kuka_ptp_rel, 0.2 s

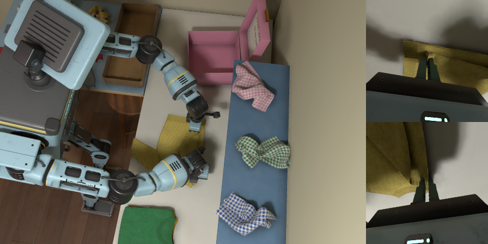R joints 91 7 -102 46 88 -69 -49, 590 -98 801, -1 1 -100, 100 0 -1, 9. L joints 87 17 -93 61 77 -74 41, 572 135 809, 1 1 -100, -8 -100 -1, 6. Torso joints 477. Base. Camera 623 -610 2399, -7 43 -90, 99 13 -1

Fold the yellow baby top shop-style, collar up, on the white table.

R: PTP_REL {A1 -0.22, A2 -0.94, A3 0.35, A4 -2.27, A5 0.28, A6 -0.20, A7 -1.42}
R: GRIP(22.2)
L: PTP_REL {A1 -0.04, A2 0.50, A3 0.06, A4 0.35, A5 -0.03, A6 0.01, A7 -0.22}
L: GRIP(23.0)
